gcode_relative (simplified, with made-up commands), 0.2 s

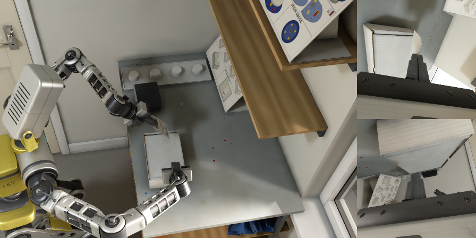R 544 -232 923, 25 77 -58, -96 29 -2, 0. L 539 -41 979, 69 -20 -70, 67 -19 72, 0. Base. Camera 106 -1062 2433, 29 54 -79, 90 -43 4

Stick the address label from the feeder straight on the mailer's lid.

T2 G91 G1 X0.8 Y-51.0 Z3.6 A1.1 B3.0 C-0.3 S0.0
